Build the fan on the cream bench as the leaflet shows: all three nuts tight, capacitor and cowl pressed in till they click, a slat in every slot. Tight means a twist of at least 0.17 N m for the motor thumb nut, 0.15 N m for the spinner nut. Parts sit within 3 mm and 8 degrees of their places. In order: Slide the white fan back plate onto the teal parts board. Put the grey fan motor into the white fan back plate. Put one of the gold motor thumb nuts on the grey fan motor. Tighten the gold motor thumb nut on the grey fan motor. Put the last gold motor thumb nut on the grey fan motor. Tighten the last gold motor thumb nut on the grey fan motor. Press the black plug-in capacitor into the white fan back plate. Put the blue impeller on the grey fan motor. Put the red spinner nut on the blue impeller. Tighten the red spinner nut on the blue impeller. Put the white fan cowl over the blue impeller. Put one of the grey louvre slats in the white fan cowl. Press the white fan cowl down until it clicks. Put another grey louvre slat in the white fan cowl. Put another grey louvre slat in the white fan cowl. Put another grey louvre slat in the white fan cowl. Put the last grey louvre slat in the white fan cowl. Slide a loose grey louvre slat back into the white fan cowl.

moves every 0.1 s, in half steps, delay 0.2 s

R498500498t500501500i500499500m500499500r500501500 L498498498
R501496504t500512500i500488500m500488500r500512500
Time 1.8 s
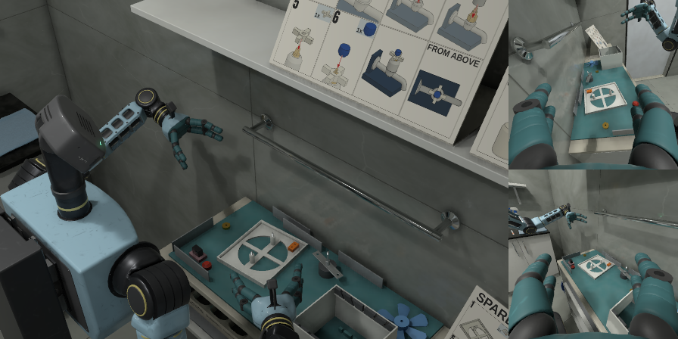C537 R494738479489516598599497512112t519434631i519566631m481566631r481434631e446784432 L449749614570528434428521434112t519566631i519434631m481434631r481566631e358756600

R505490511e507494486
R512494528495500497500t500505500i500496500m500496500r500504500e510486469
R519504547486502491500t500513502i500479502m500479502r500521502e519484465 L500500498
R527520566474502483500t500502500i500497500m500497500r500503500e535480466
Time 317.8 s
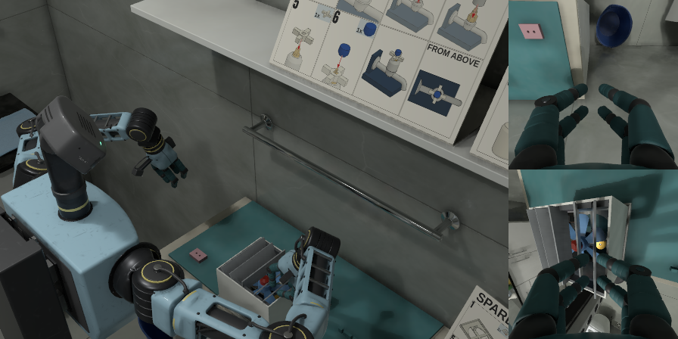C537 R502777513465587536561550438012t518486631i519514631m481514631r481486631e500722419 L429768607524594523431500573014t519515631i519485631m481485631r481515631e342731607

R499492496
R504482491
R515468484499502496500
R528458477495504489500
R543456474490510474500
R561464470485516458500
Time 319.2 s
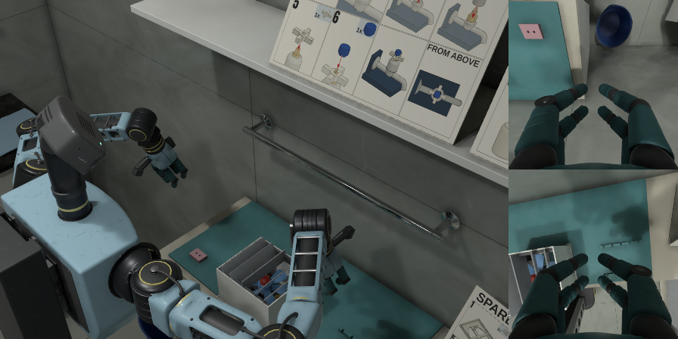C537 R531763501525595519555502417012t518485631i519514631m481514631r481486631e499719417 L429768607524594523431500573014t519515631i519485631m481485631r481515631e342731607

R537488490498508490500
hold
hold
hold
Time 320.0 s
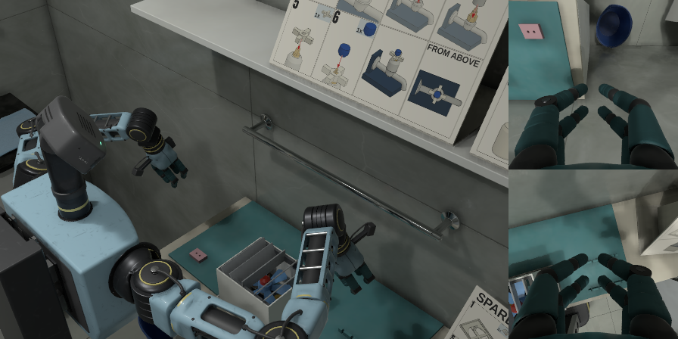C537 R542761498535593515548496413012t518485631i519514631m481514631r481486631e499719417 L429768607524594523431500573014t519515631i519485631m481485631r481515631e342731607

hold
hold
hold
hold
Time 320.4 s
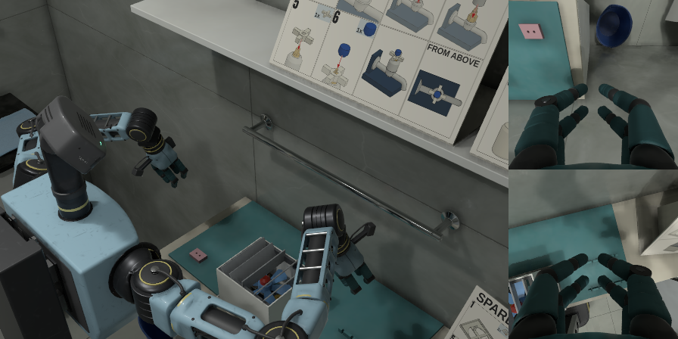C537 R542761498535593515548496413012t518485631i519514631m481514631r481486631e499719417 L429768607524594523431500573014t519515631i519485631m481485631r481515631e342731607

hold
hold
hold
hold
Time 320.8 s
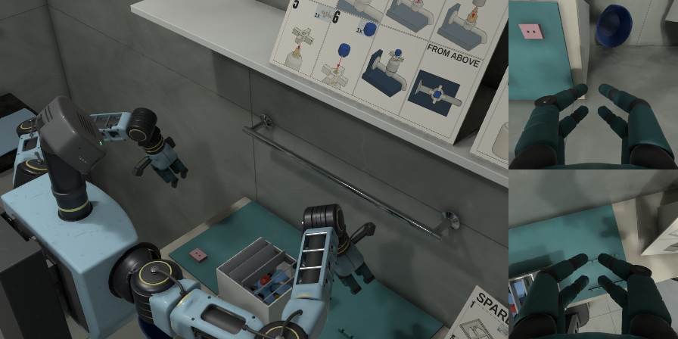C537 R542761498535593515548496413012t518485631i519514631m481514631r481486631e499719417 L429768607524594523431500573014t519515631i519485631m481485631r481515631e342731607

done
